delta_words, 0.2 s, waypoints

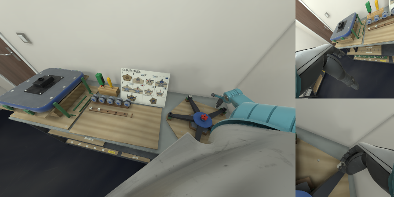R 539 598 469, -1 100 0, 68 1 74, 13, tips 14 33 124, 21 61 126, 5 60 125. L -538 371 -36, 0 100 0, 56 0 -83, 96, tips 15 12 123, 21 -106 124, 4 -106 125. Base. Head -34 48. Camera 720, 0 74 67, 100 0 0

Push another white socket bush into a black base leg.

R right 58 down 4 away 2 cw 6 close 12t501516495i499489496m500494498 L right 0 E500500
